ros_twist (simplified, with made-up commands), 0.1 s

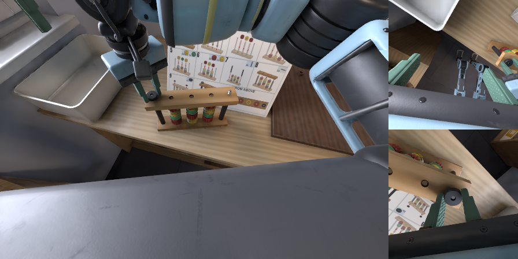R 461 87 931, -1 1 -100, -56 83 1, 28. L 498 295 1085, -9 0 -100, 0 -100 0, 110. Base. Head -6 63. Camera 204 -6 1202, 45 -4 -89, -10 -100 0

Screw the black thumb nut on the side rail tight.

right_twist: {linear: {x: 0.000, y: 0.000, z: 0.000}, angular: {x: 0.00, y: 0.00, z: -2.08}}
right_gripper: {position: 0.020}
left_twist: {linear: {x: 0.000, y: 0.000, z: 0.000}, angular: {x: 0.00, y: 0.00, z: 0.00}}
left_gripper: {position: 0.110}
cmd_vel: {linear: {x: 0.000, y: 0.000}, angular: {z: 0.00}}
head: {pan: 0.00, tilt: 0.00}
